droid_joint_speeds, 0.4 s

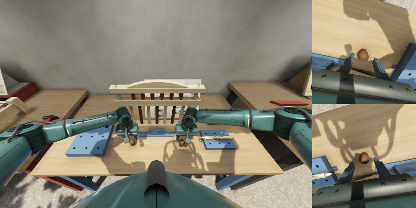R joints 73 36 -105 94 74 -67 62, 439 -160 67, 0 1 -100, -2 100 1, 58. L joints 59 36 -85 94 64 -78 60, 438 154 69, -1 0 -100, -2 100 0, 55. Torso joints 365. Base. Head 0 42. Camera 113 0 640, 75 0 -67, 0 -100 0

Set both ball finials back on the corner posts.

[0.00, 0.00, 0.00, 0.00, 0.00, 0.00, 0.00, 0.48, 0.00, -0.01, -0.01, -0.01, 0.00, 0.02, -0.01, 0.50, -0.001, 0.000, 0.000, 0.000, 0.00, 0.00]
